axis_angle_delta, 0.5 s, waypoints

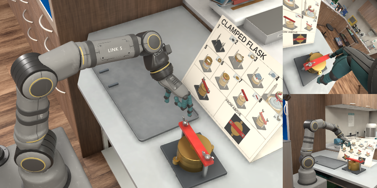R 470 -74 208, 2 0 -100, 35 -94 1, 48, tips 13 -2 104, 13 81 106, 6 36 62. Base. Camera 27 -698 1038, 32 62 -72, 89 -46 0

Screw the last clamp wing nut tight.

position: -3.7 0.0 1.6; rotation: -0.34 0.94 -0.02 0.7; gripper: 4.8; thumb: 0.0 0.0 0.0; index: 0.0 0.0 0.0
